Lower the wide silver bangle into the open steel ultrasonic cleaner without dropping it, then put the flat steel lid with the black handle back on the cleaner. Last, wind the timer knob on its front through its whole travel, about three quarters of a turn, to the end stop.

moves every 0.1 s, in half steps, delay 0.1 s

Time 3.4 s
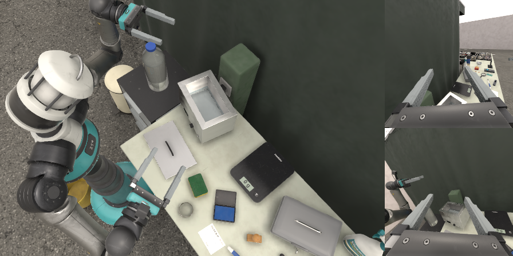C565 R485682313546507589580540456080e437743254 L482670410591507459459499409080e417732442

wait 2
L502502499498500501500
L507504497496502502500
L512508497495504504500
L516512496493506505500e512506493
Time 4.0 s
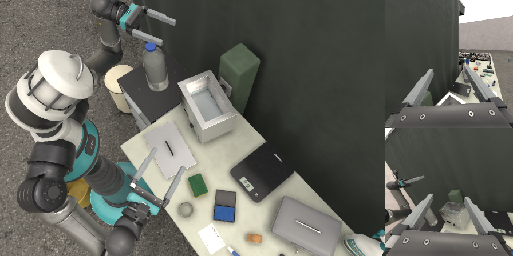C565 R485682313546507589580540456080e437743254 L483671409590508458458496409080e417733441

L520516491492506506500e517510489
L526518489490508508500e517510489
L530520488489510509500e519510488
L532524484488510512500e521512487
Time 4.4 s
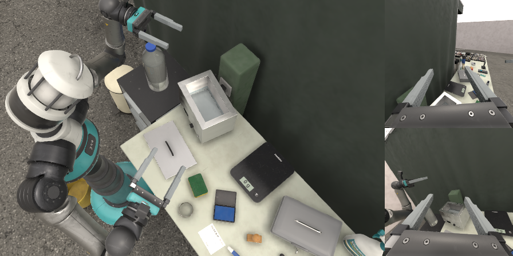C565 R485682313546507589580540456080e437743254 L489675407587510451453487413080e421735439

L536530478486512512500e522514484
L540532470486514514500e525514481
L543534463486516514500e530514479
L546538455485516517500e531514476
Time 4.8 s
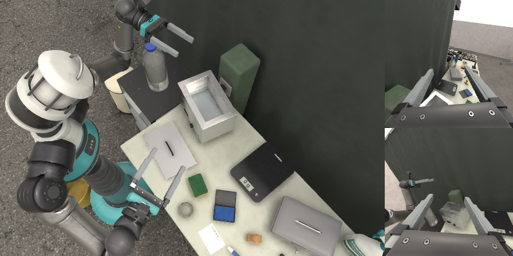C565 R485682313546507589580540456080e437743254 L496681402581513443447474419080e425737436

L547542448485518517500e532514473
L545544438486520519500e535512470
L545546427489522520500e539512469
L542548415491522521500e540510466
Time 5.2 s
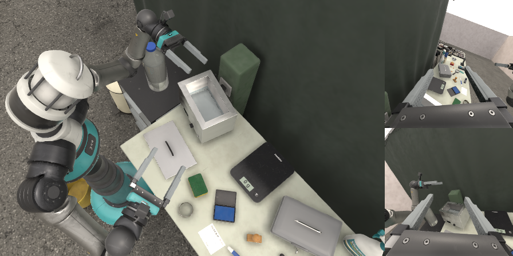C565 R485682313546507589580540456080e437743254 L508692387568517428440456433080e435741428

L539548406491524521500e541508463
L534550395494526522500e542506461
L526552387498526520500e543502458
L519554379502526521500
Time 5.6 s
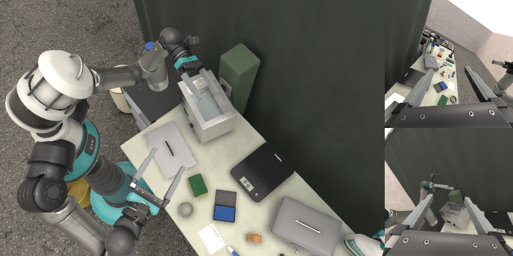C565 R485682313546507589580540456080e437743254 L514701367552523417437444445080e442742422

L509556372504528520500
L499556368507528521500
L487558366512528519500e542490454
L478562370515528515500e539486458
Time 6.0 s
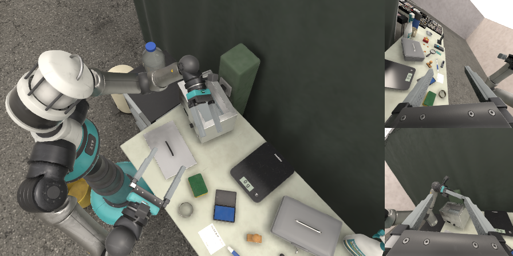C565 R485682313546507589580540456080e437743254 L515714339528533410436436457080e452741411

L469566374519526514500e537484454
L460570380522526512500e536482450
L454572389524526510500e534480451
L450576402527524508500e530478453
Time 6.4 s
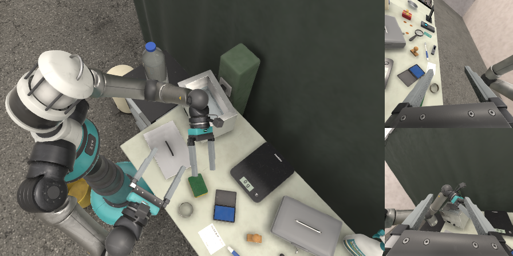C565 R485682313546507589580540456080e437743254 L506731308503551414434436461080e462737398

L449578415530522505500e528476453
L448580428530522500500e526476454
L451582440532520498500e523476456
L455582456533518497500e521474457
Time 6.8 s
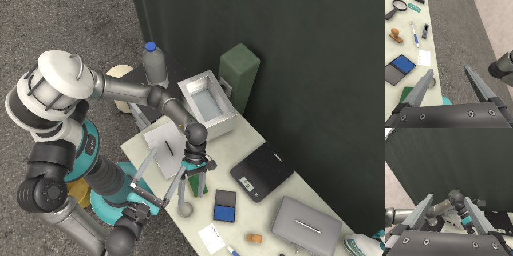C565 R485682313546507589580540456080e437743254 L495749292489569429428445458080e468731387

L461580469534516494500e518472460
L468578481533516491500e517472463
L477574492530514489500e514474466
L484570502530512489500e511476469
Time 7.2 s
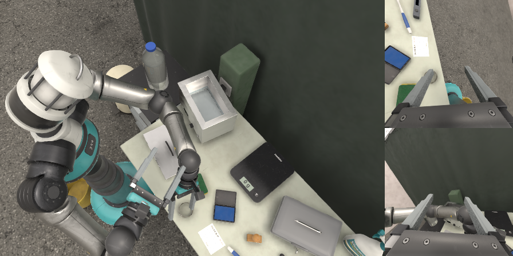C565 R485683313546507589580540456080e437743254 L488766287486585450419461455080e471725379

L491564510530510488500e509476470
L498556516529508486500e508478473
L503550518525508487500e507480475
L509544520523508488500e506480478
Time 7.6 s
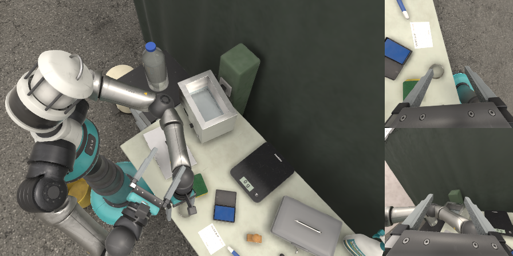C565 R485683313546507589580540456080e437743254 L487778290492594468414477455080e473722374

L511536521521506487500e504482479
L513530521519504488500e503484481
L513524521515504489500e503488486
L514520518513504490500e502490488
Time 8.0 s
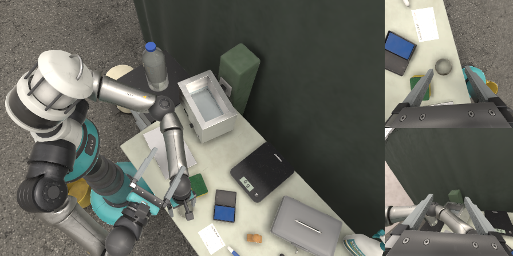C565 R485683313546507589580540456080e437743254 L490787295500599484410493456080e474717369

L510514513510502494500e502490488
L508510510507502495500
L508506508505502496500
hold
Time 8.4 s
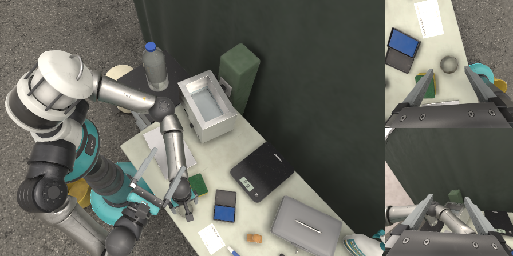C565 R485682313546507589580540456080e437743254 L492789297504599490409500458080e474716367

hold
L498502501
L498518501
L500538500
L500548500
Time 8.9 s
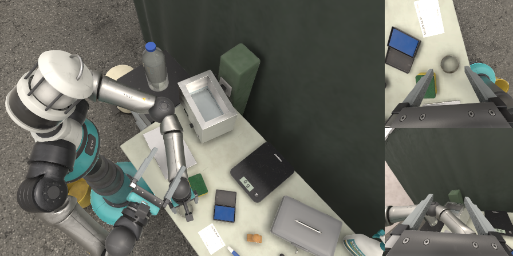C565 R485682313546507589580540456080e437743254 L491792297504599490409500458080e473718367

L502550499
L501544497
L501534497
L501518497
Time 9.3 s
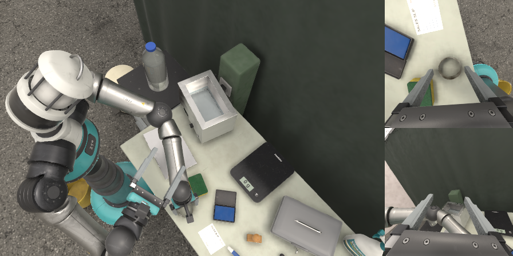C565 R485682313546507589580540456080e437743254 L492802297504599491409500458080e470723364

L500506500
hold
L501500502500500500476
hold
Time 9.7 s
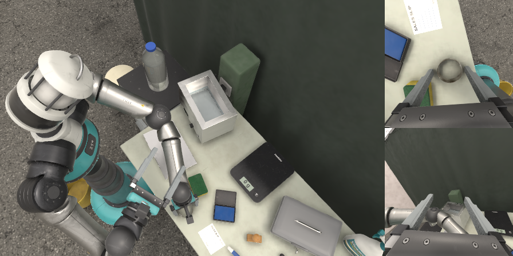C565 R485682313546507589580540456080e437743254 L492804297504599490409500458076e470723364

hold
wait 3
L500500500500500500497
hold
hold
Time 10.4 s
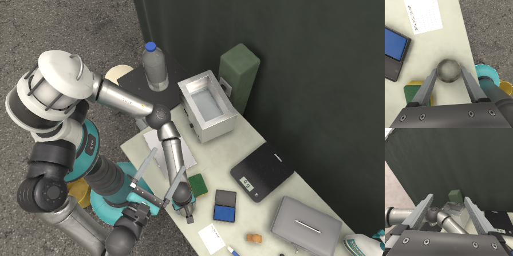C565 R485682313546507589580540456080e437743254 L492804297504599490409500458058e470723364

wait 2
L502478506500492500500
L504452514500484500500
L506430526500476500500
L509416537500468500500
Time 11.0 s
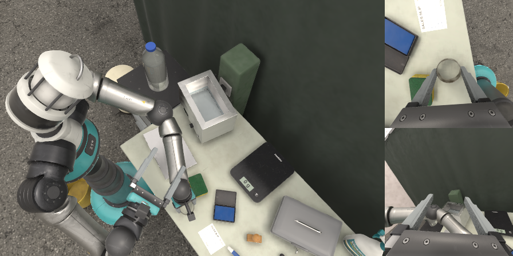C565 R485682313546507589580540456080e437743254 L493795300506599491414500448058e473719369

L513414551500464500500
L515418561500464500500
L517424571501466502500
L518428579501466502500
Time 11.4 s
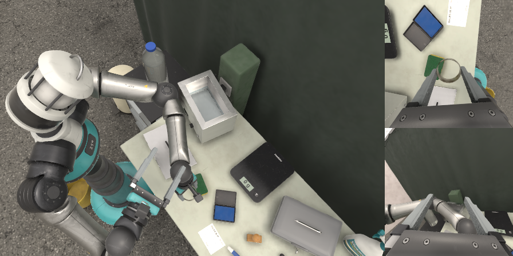C565 R485682313545507589580540456080e437743254 L496776313508599493431500427058e477710383

L519434581501466502500
L520436583500464500500
L519442587500464500500
L519450592501464502500
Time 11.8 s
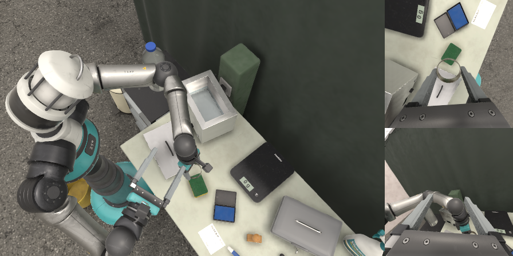C565 R485682313545507589580540456080e437743254 L500763329510599494451500413058e477704396

L522458593501464502500
L523464597500464500500
L523474601500464500500
L524484603500464500500
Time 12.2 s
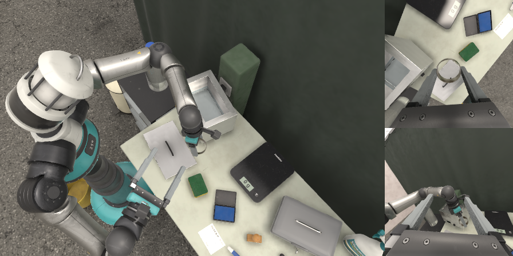C565 R485682313545507589580540456080e437743254 L506754353510599497480499402058e470699416

L524492605503466501500
L523498605503466501500e462490555
L523502605500466500500e461492551
L524502605500466500500e462498544
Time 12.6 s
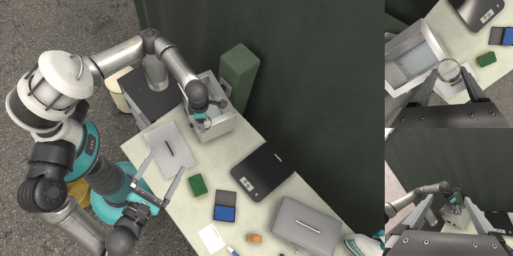C565 R485683313546507589580540456080e437743254 L510753374510599500504500400058e464697425

L524504603500466500500e467500535
L523504601502466499500e471496529
L519504592502470499500
L518502579500474500500
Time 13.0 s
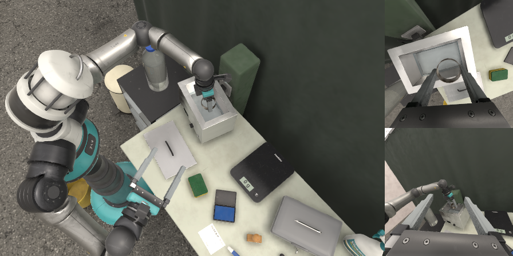C565 R485682313546507589580540456080e437743254 L516754399510599503531500405058e455696435

L512502556500482500500
L508500534500488500500
L503500518
L502500510502496499500
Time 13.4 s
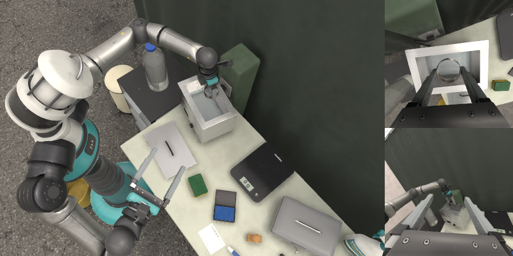C565 R485682313546507589580540456080e437743254 L518754408509600504541500409058e453697437

L502500506
L502500504
hold
hold
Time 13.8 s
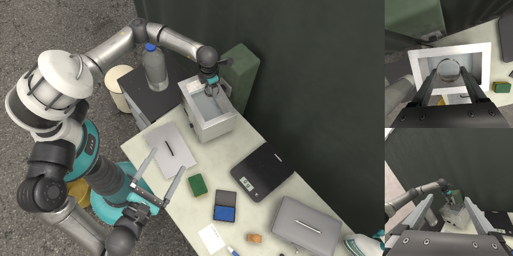C565 R485682313546507589580540456080e437743254 L518754409510599505542500409058e453697437

hold
L495522493
L490550491
L491576493
L494594496
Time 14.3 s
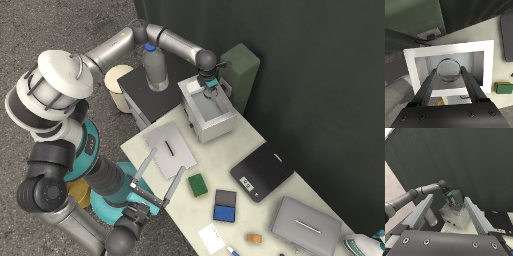C565 R485682313546507589580540456080e437743254 L517761407510599505542500409058e452700437

L497602497
L499596498
L500576500
L500556500
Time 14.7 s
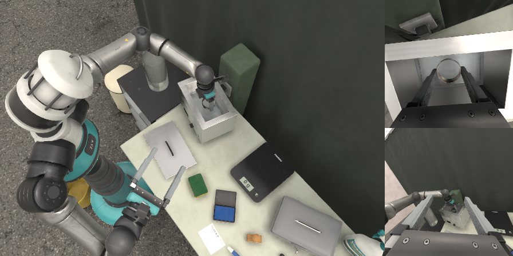C565 R485682313546507589580540456080e437743254 L516783407509599505542500409058e453708435

L500538500
L500526500
L500512500
hold
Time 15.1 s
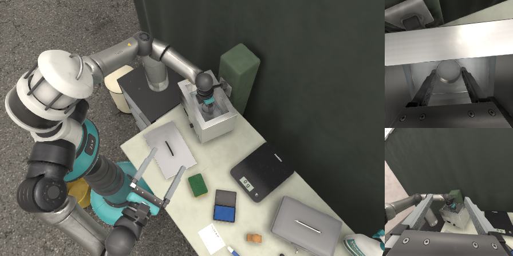C565 R485682313546507589580540456080e437743254 L516790407510599505542500409059e454710433

hold
L500504500500498500514
hold
L500500500500500500500
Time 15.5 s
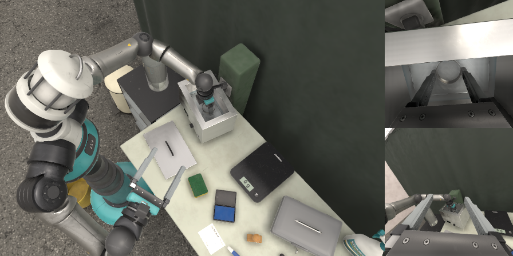C565 R485682313546507589580540456080e437743254 L516790407510599505543500410068e454710433

hold
L500488500
L500466500
L500438500e498468512
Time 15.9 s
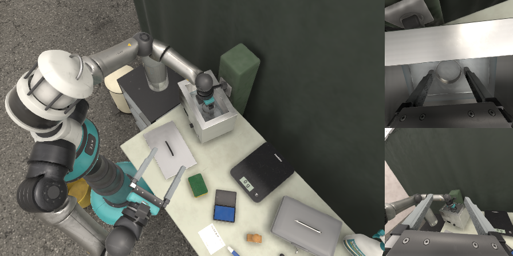C565 R485683313546507589580540456080e437743254 L516790407509599505543500409073e454710434

L500414500
L500404500500504500500
L499406498498514501500
L496416495500524500500
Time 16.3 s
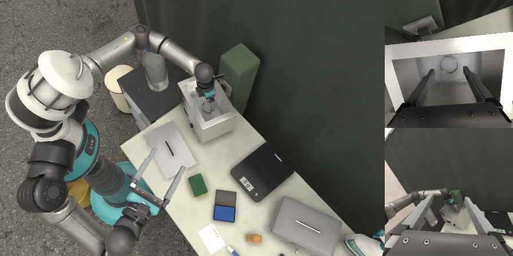C565 R485682313546507589580540456080e437743254 L516770407510599504540500408073e452701437

L491426493500532500500
L485440485499536498460
L477458475499538498500
L463476463500536500500
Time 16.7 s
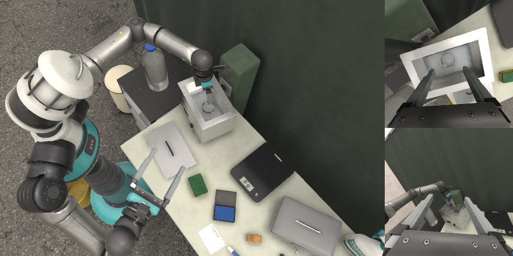C565 R485682313546507589580540456080e437743254 L514755404512599501516499401062e449697440

L455490454499536498500
L449502450499536498500
L444508450500536500500
L447514451500536500500
